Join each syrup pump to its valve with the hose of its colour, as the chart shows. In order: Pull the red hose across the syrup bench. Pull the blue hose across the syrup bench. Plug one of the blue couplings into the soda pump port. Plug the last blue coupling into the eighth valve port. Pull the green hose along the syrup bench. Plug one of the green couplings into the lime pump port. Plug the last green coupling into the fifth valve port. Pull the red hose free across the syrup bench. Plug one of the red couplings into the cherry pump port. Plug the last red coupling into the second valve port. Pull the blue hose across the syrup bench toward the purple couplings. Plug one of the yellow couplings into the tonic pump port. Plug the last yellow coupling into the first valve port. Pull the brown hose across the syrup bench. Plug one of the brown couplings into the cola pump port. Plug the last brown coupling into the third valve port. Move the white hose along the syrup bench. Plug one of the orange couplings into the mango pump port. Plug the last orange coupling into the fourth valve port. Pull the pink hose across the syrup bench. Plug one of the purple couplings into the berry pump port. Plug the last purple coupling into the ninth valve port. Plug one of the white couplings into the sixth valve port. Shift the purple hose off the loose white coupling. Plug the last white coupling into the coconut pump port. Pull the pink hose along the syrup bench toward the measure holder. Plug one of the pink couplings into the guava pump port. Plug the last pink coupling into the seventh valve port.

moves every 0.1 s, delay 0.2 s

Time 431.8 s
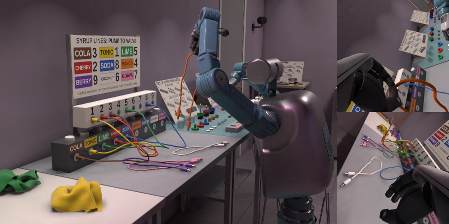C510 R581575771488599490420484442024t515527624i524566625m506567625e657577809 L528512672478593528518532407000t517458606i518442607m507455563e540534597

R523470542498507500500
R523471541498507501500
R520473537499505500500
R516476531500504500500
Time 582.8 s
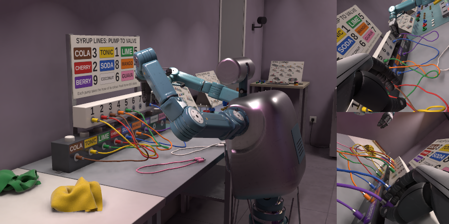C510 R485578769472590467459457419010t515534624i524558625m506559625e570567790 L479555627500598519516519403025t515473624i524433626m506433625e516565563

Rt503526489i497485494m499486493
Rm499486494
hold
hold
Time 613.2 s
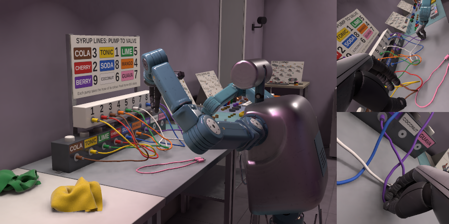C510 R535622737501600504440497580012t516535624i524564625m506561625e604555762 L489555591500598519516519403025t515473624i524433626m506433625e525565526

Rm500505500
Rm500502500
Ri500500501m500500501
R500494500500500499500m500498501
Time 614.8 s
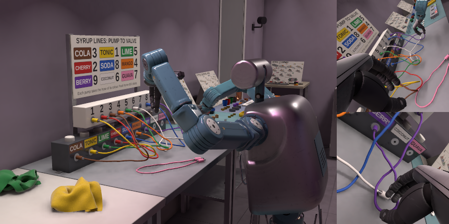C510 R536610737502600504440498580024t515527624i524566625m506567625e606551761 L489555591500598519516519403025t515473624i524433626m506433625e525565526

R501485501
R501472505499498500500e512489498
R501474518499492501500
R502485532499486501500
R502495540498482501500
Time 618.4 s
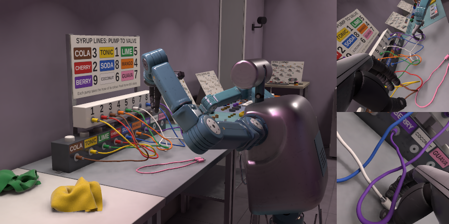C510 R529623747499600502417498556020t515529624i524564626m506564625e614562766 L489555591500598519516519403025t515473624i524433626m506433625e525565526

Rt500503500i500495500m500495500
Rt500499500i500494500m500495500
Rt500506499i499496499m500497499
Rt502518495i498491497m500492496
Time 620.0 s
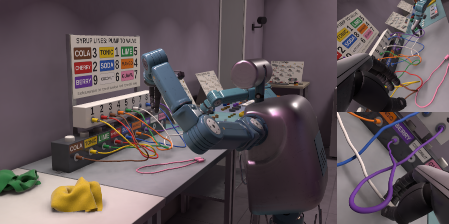C510 R533616755493600506405492529010t515533624i523557626m506558625e630566767 L489555591500598519516519403025t515473624i524433626m506433625e525565526

R502495510502482504500
R502496509502482504500
R501496508502481504500
R501497507501481504500
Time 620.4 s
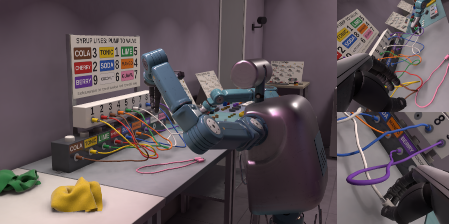C510 R534614759486599507401486502010t515533624i523557626m506558625e637569767 L489555591500598519516519403025t515473624i524433626m506433625e525565526

R501498507501482504500e502501501
R501497508501482504500e500499500
R500496507501483504500
R500497505501486503500
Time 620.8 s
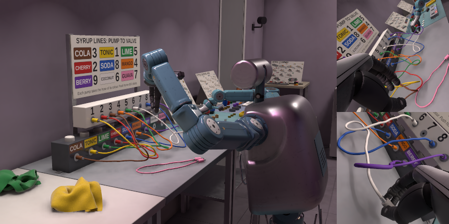C510 R534612762478598504405480475010t515533624i523557626m506558625e638570767 L489555591500598519516519403025t515473624i524433626m506433625e525565526

R500499503500491502500
hold
hold
hold
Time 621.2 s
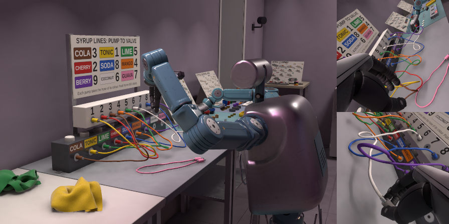C510 R534611764474597500412476459010t515533624i523558626m506558625e637571767 L489555591500598519516519403025t515473624i524433626m506433625e525565526

B503500500
B513500500
B529500500
B542500499
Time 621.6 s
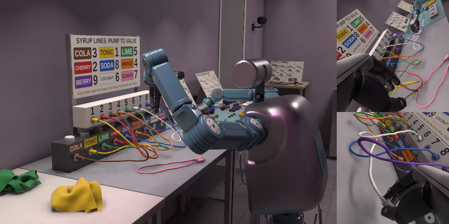C510 R533611765474597500412476459010t515533624i523558626m506558625e635571768 L488555591500598519516519403025t515473624i524433626m506433625e523565527

B547500499
B544500500
B533500500
B516500500
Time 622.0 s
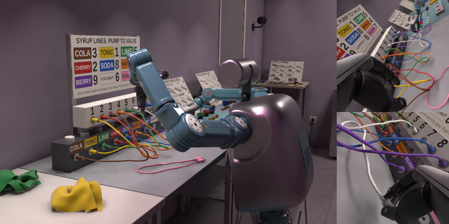C510 R517612773474597500412477460010t515533624i523558626m506558625e618571777 L471555600500598519516519403025t515473624i524433626m506433625e506565536

hold
hold
hold
hold
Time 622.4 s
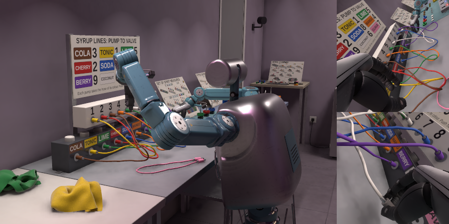C510 R511611776474597500412476460010t515533624i523557626m506558625e614571779 L466555602500598519516519403025t515473624i524433626m506433625e502565538

hold
hold
R500500500500499500500
R497500500500495501500
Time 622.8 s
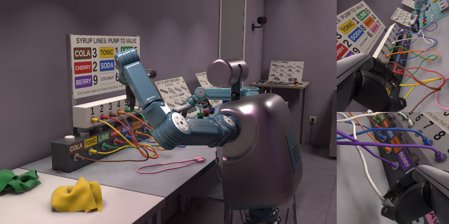C510 R511611776474597500412476460010t515533624i523557626m506558625e614571779 L466555602500598519516519403025t515473624i524433626m506433625e503565538

R494499500500489503500
R493499500500485503500
R492498500499483504500
R491498499499483504500
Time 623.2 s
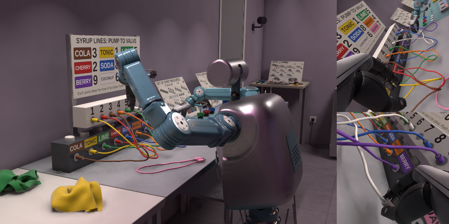C510 R509611776472596497417474450010t515533624i523558626m506558625e610571779 L466555602500598519516519403025t515473624i524433626m506433625e503565538

R490498498499483504500
R488498497498483504500
R486498496498483504500
R482497492498483504500
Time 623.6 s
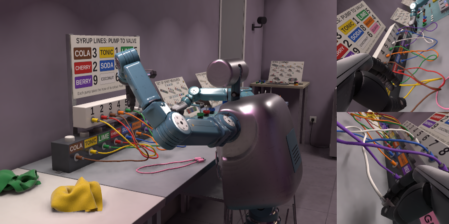C510 R505610775468594488434469432010t515533624i523558626m506558625e600572780 L466555602500598519516519403025t515473624i524433626m506433625e503565538

R478496487498484503500e462506495
R475497483499488502500e464510494
R477498483499492502500e471511494
R486498489e484507496
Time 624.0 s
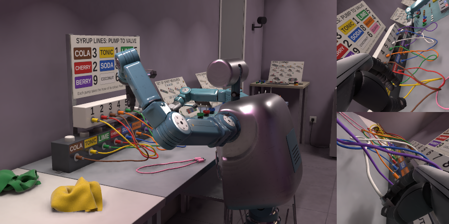C510 R497608770468592477454463419010t515533624i523558626m506558625e585575778 L466555602500598519516519403025t515473624i524433626m506433625e503565538

R495499496
hold
hold
R499505504501500501500
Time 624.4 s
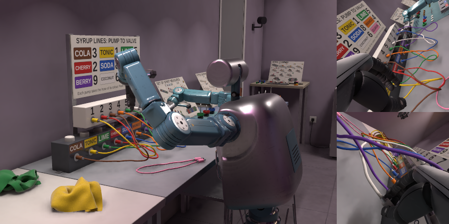C510 R492608766468591475458462417010t515533624i523557626m506558625e581576777 L466555602500598519516519403025t515473624i524433626m506433625e503565538

R498510508502499503500e497510499
R497511509502499503500
R496510509501500503500
R496505506501500502500
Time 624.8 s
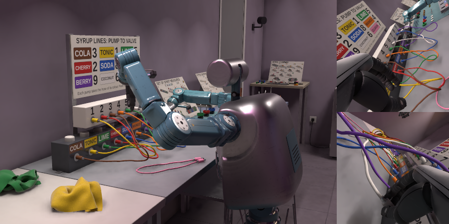C510 R491611768465591476460463416010t515533624i523558626m506558625e580579776 L466555602500598519516519403025t515473624i524433626m506433625e503565538

R495501504
R495500503e492504497
R495500502e491505498
R496501502
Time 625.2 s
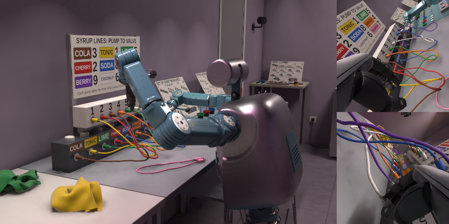C510 R489612771464590477461463416010t515533624i523558626m506558625e577581775 L466555602500598519516519403025t515473624i524433626m506433625e503565538

R496500502
hold
R499500501
hold
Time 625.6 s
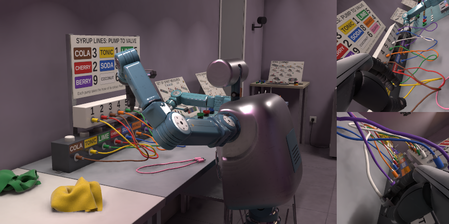C510 R488613771464590477461463416010t515533624i523558626m506558625e575581775 L466555602500598519516519403025t515473624i524433626m506433625e503565538

hold
R498500501501500502500
R497499502502500504500
R497500502502500504500
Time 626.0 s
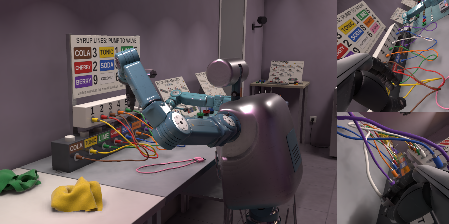C510 R488613771463590477461463416010t515533624i523558626m506558625e575581775 L466555602500598519516519403025t515473624i524433626m506433625e503565538

R496500503502500503500
R495500503
R495500503
R495500504
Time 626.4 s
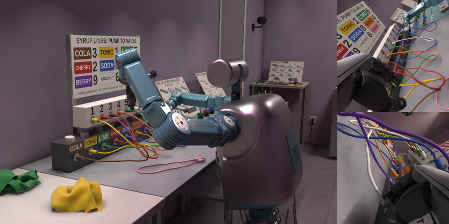C510 R486613772459589479463463415010t516533624i523558626m507558625e575582775 L466555602500598519516519403025t515473624i524433626m506433625e503565538

R494500504500501501500t501528489i497483493m499485493
R494500504
hold
Rt498527489
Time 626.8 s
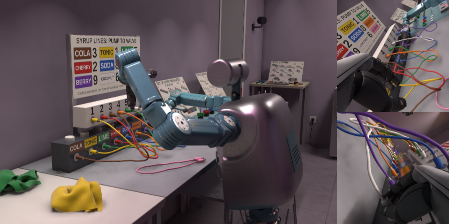C510 R486612772459589479463463415009t518534624i523558626m508558625e573582774 L466555602500598519516519403025t515473624i524433626m506433625e503565538

R496501503
hold
R496501504500500501500
R495500505
R494501506
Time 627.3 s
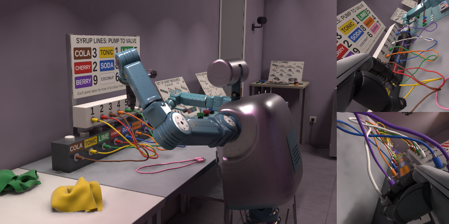C510 R486612773459589479463463415009t518534624i524558626m509558626e573582774 L466555602500598519516519403025t515473624i524433626m506433625e503565538

R494501507
Rt501528488i497483493
hold
hold
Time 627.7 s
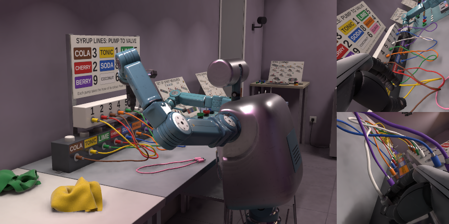C510 R484612773459589478464462415009t518534624i524558626m509558626e571582773 L466555602500598519516519403025t515473624i524433626m506433625e503565538

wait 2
Lt500502501i500497501m500502499
Lt500511502i499486502m499512491
Lt500525501i497476501m499519474
Lt501530499i495471499m500518461
Lt500524498i494478497m501509463
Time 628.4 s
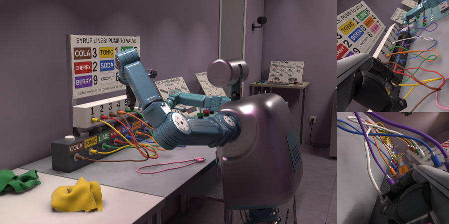C510 R484612773459589478464463415009t519534624i524558626m509558626e571582773 L466555602500598519516519403032t515480626i523424627m505442619e503565538

Lt500516497i494486497m501503477
Lt500509498i497494498
Lm500501496
hold
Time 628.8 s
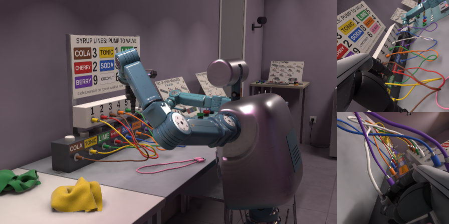C510 R484612773459589478464463415009t519534624i524558626m509558626e571582773 L466555602500598519516519403067t515509624i516398625m506456577e503565538

Rt500525490i497485494m497486493 L499501501t500496501i500501500
R498501503t500512496i499493497m498494497 L500511504499502500500t500489501i500506501
R499501502t500499500i499500500m501500500 L501525509498505501500t500485501i500511501
R500501501500500500500i500501500m500501500 L502537513498509501500t500487497i500515497
